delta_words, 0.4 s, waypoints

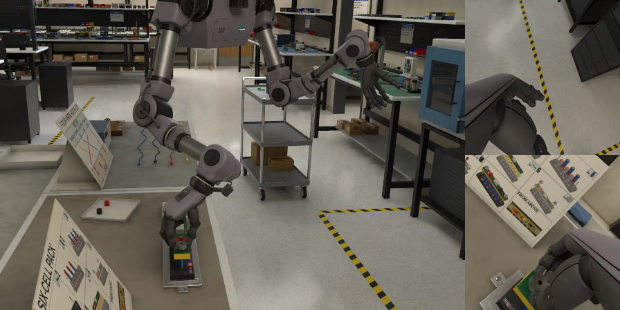R -116 565 1123, 1 100 0, -90 1 -43, 19, tips 14 30 124, 22 65 125, 5 62 124, -12 43 55, -28 40 51. L 564 283 1738, 65 58 -49, 3 -66 -75, 96, tips 15 12 123, 26 -105 124, 5 -106 125, -16 -106 122, -40 -102 103. Base. Camera 672, 1 29 96, 100 -2 0

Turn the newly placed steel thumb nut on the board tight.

R up 1 near 3 cw 48 tipleft 1 close 15t505518495i499493498m500495498r500500500l500500500 L near 1 tipaway 0t500500500 B500500500
